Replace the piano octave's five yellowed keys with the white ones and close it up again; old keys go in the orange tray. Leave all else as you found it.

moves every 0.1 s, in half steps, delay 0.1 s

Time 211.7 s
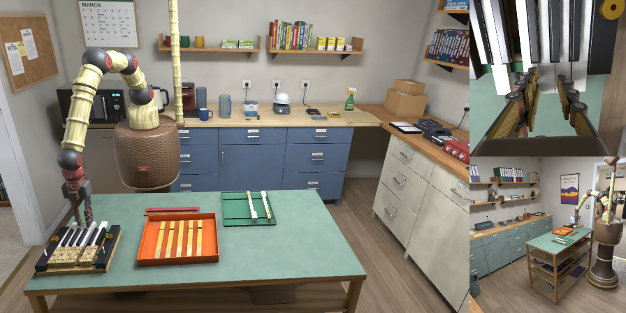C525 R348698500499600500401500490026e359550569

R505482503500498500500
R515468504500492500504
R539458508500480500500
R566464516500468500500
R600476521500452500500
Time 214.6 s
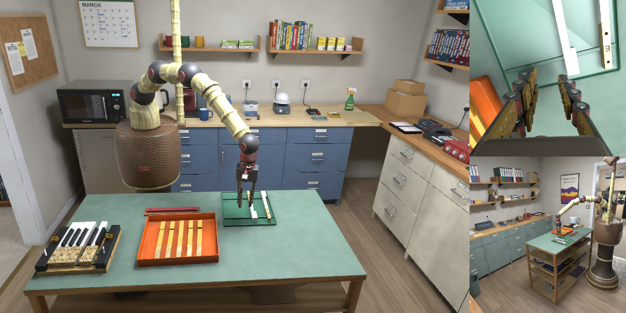C525 R520691532499600500600501498030e452570591

R531520508501482496500
R508512502
R499502502
hold
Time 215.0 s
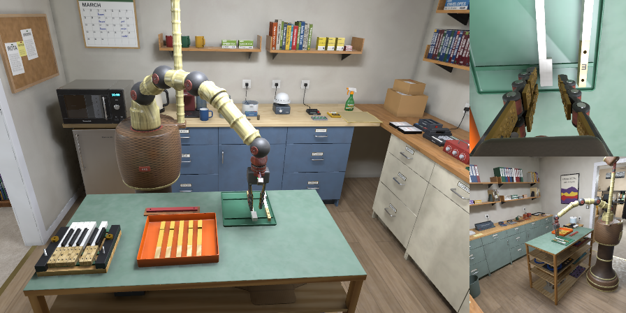C525 R526695533500600500600500510030e454575591

hold
hold
hold
R495496503
R493494502
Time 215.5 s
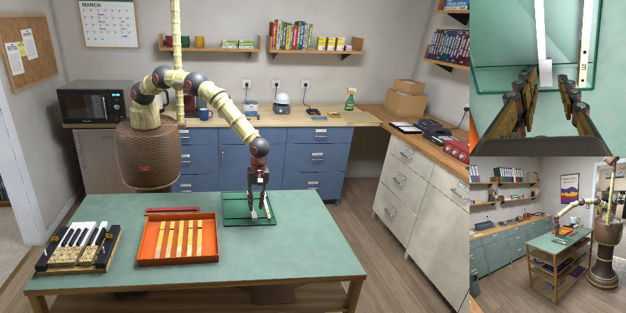C525 R527695533500600500600500509030e454575591

hold
hold
hold
R498510501
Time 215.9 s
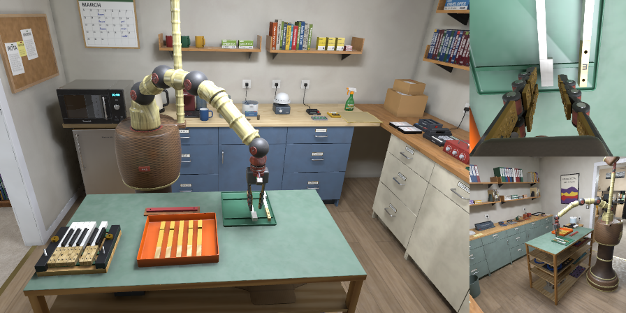C525 R526695533500600500600500509030e454574591

R496524501
R494536500
R496536501498500501500
R495530503
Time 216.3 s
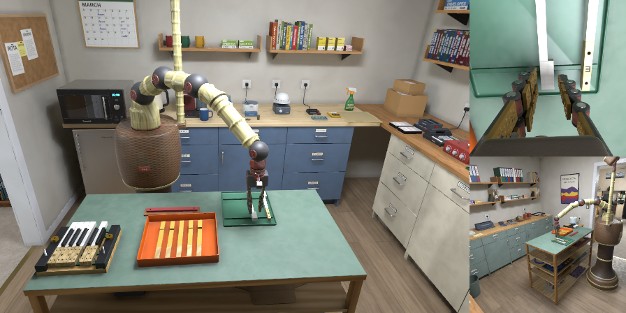C525 R526701532500600500600500509030e455579590

R497518503498502499485
R495508503501500498500
hold
hold
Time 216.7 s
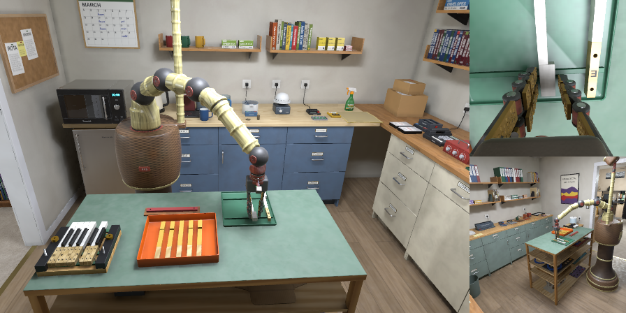C525 R525705533500600500600500509030e455581590

hold
hold
hold
hold
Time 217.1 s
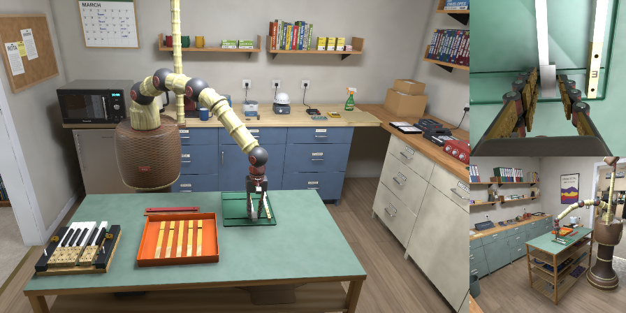C525 R525705533500600500600500509027e455581590

R498496501
hold
hold
hold
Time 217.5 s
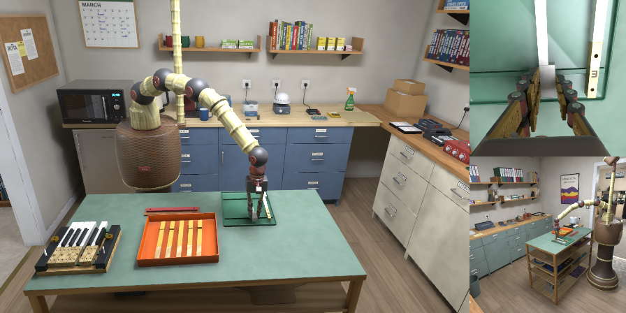C525 R526705532500600500600500509021e455581590

R493480502500502500490
R487462501500506500500
R466448495500518500500
R438450492500534500500
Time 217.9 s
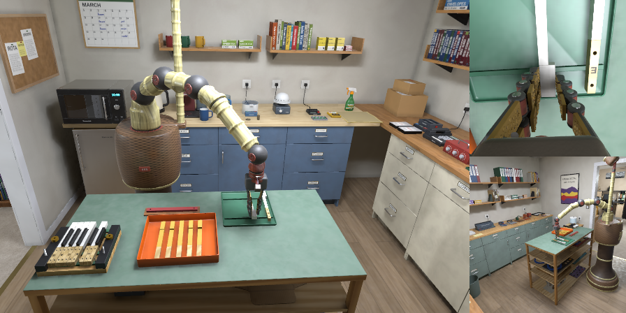C525 R523700532500600500600500504021e453575590

R403460484500554500500
R377472480500570500500
R362480475501578502500
R358484474501582502500
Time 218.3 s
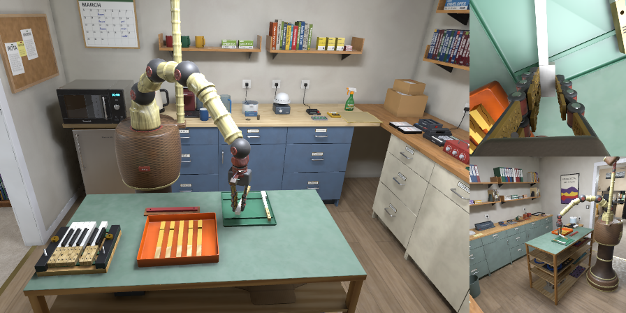C525 R500694528501600500592499460021e441560588

R358482474501582502500
R355484476499582502500
R356482474499582502500
R356484474501584502500
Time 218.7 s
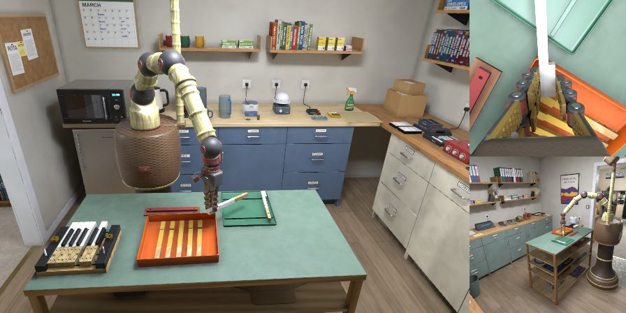C525 R471692522501600499554499416021e426550584

R356484474501584502500
R356484474501582502500
R356484474499582502500
R358482474499584502500
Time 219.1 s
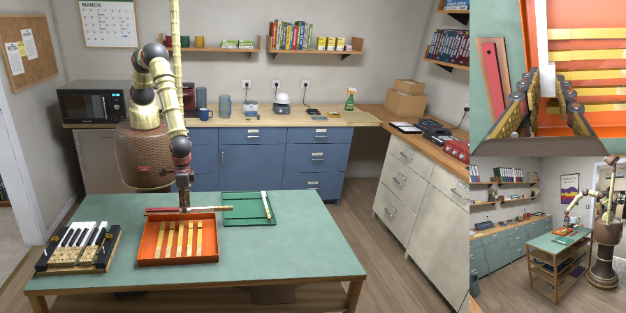C525 R442689517501600500498500400021e410543581

R358482474499584502500
R358484474501582502500
R356486474501582502500
R356484472501582502500
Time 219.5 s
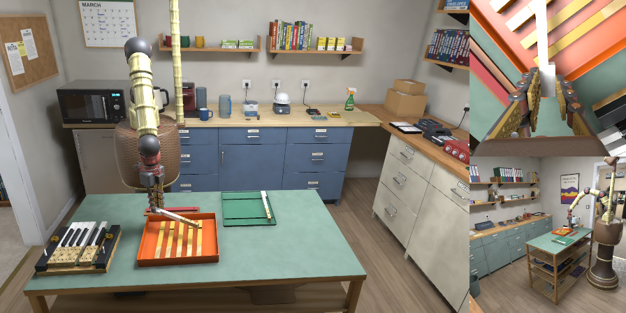C525 R413687511501600500442501418021e394540579

R356484472499584502500
R358484472499582502500
R367490477499576502500
R381498479499568502500
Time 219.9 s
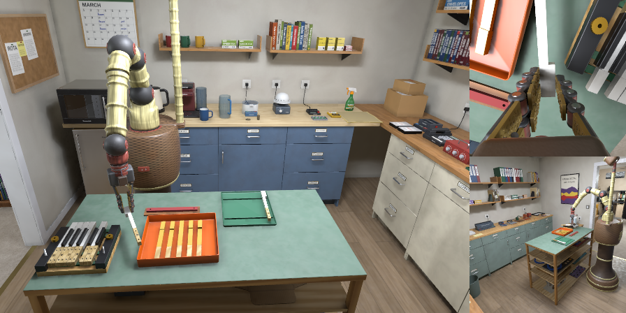C525 R385685506501600500407501463021e379538577

R413514485499550502500
R443524489499532502500
R474528495499516502500
R492524498
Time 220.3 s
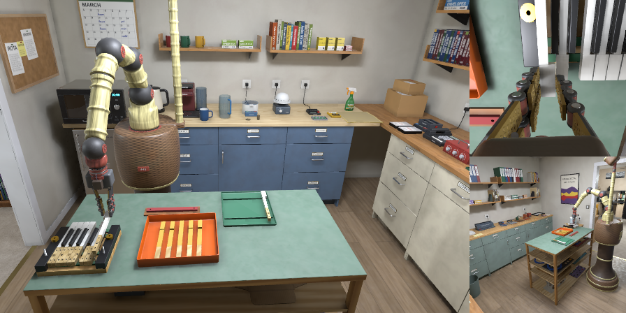C525 R371689503501600500401501489021e372542574

R502512501499500502500
hold
hold
hold
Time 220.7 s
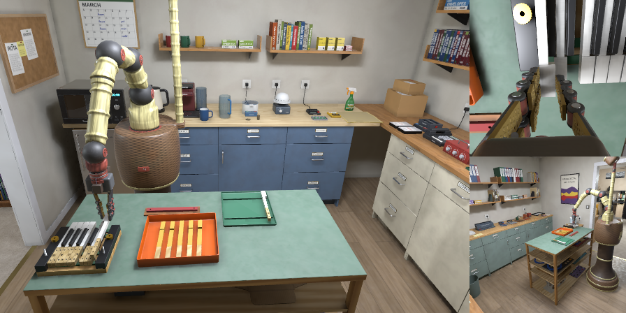C525 R371691503500600500401500489021e372544573

hold
hold
hold
R499498502
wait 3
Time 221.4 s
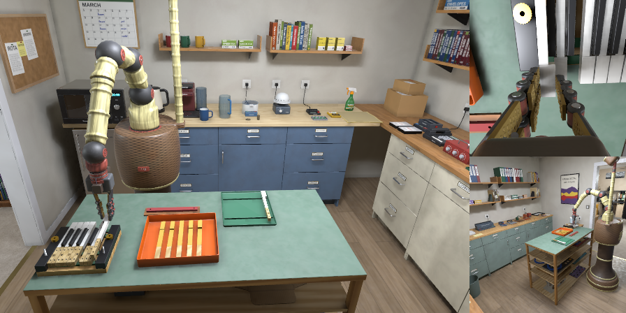C525 R371691503500600500401500489021e372544573

R499504502494500490500
R499510502490502483500
R497514503493502480500
R496510501498502485500
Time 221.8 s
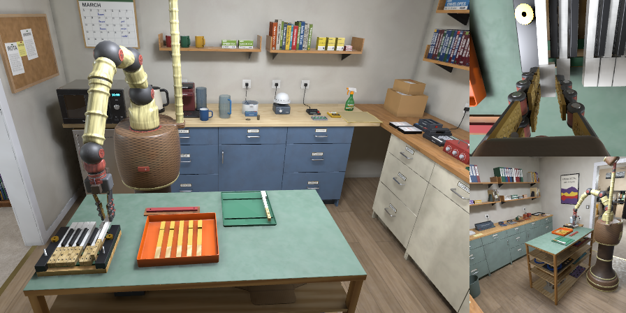C525 R372693503509600496401508490021e369544573

R496510501501500490500
R498510499
R499506502
R501504502
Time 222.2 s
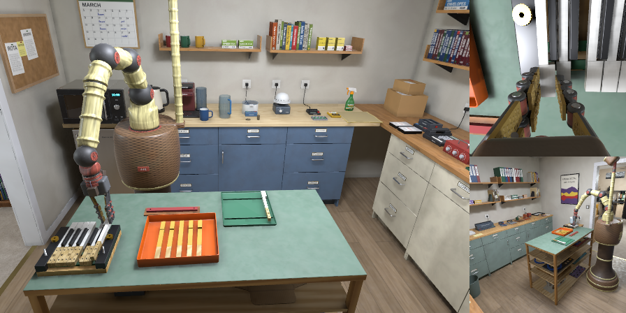C525 R371696503513599497401513490021e366547572

hold
R499500504
R497500503499498502500
R498502501499498504500
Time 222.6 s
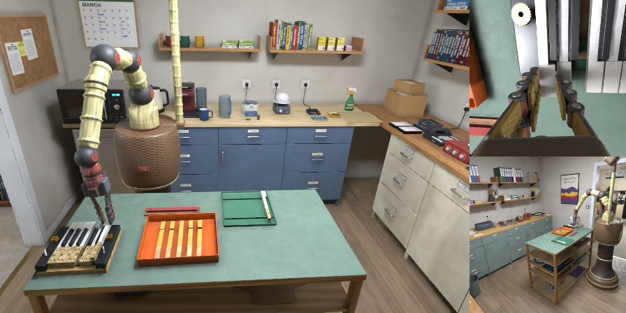C525 R371697503513599497401512490021e367547572

R501500502499498510500
R503500503498500516500
R505500503497500518500
R505500503498500514500
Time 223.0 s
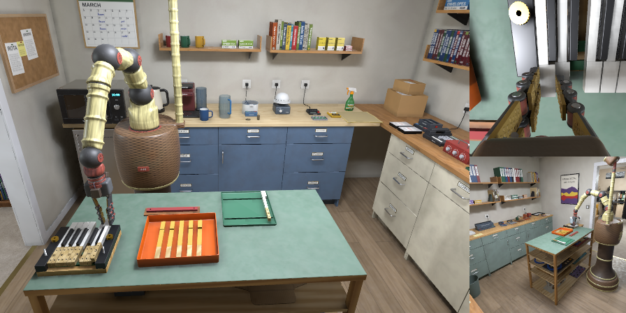C525 R371698503504600496401503489021e370547571

R504496501498500508500
hold
R498496501
hold
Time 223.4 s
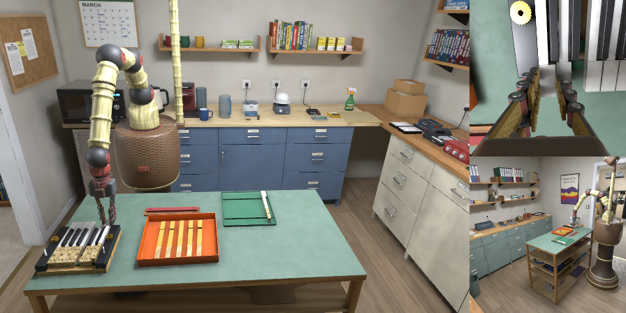C525 R372698503500600495401500489021e372547572

hold
hold
R499498502500500500510
R499500502500500500505
hold
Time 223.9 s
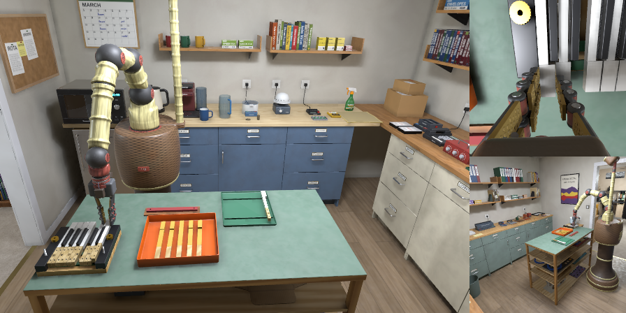C525 R372698503500600495401500489021e372547571

hold
hold
hold
hold
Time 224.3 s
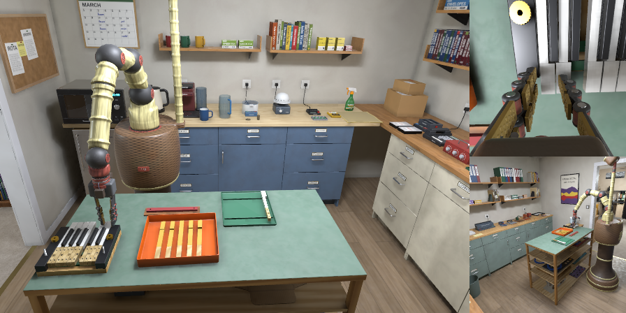C525 R372698503500600495401500489031e372547571

hold
hold
hold
R503482503
R512466507500500500504
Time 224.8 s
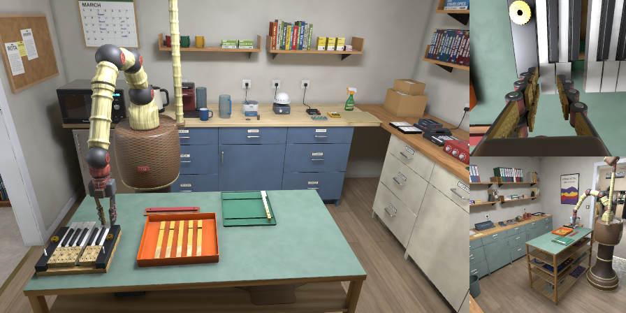C525 R372698503500600495401500489026e372546572

R535458518
R560464533
R593476546
R616486556
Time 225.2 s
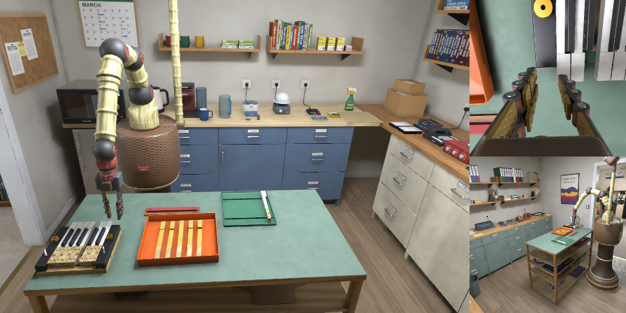C525 R383691508500600495401500489030e379540577

R629494561502500501500
R629496559
R629498561
R629498561
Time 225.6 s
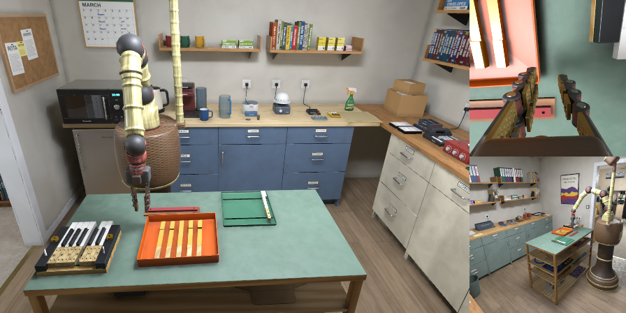C525 R410691520499600495401499489030e394537583

R628496563502502499500
R629496561
R629496559
R631496560
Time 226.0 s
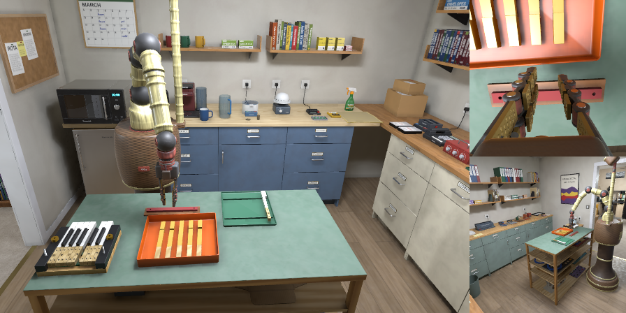C525 R437691533499600496400498490030e409537590

R630496562503500497500
R630496562
R629498561
R629496559
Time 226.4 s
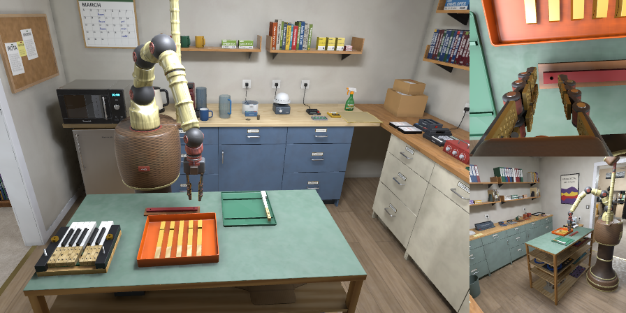C525 R464691545499600497400499490030e423539596

R629496561502500499500
R630496562
R630498562
R630498562
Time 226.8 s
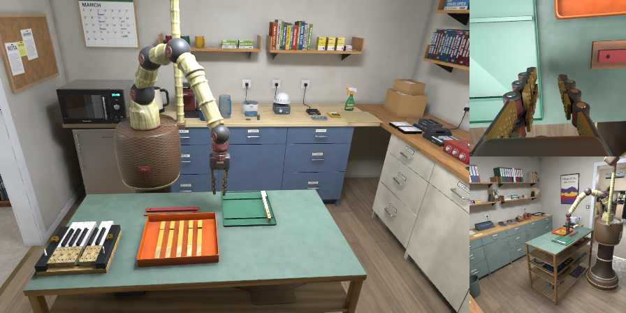C525 R491691557499600498400499490030e438543604

R631496560503502497500
R629496559
R629496559
R627498559
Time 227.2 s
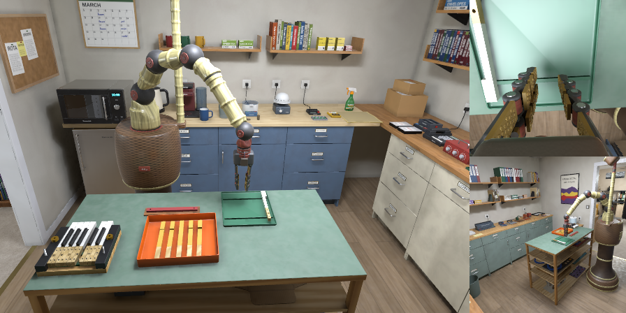C525 R518691569499600499400499491030e451551611

R612506555501500498500
R591514545
R559520528
R531520515
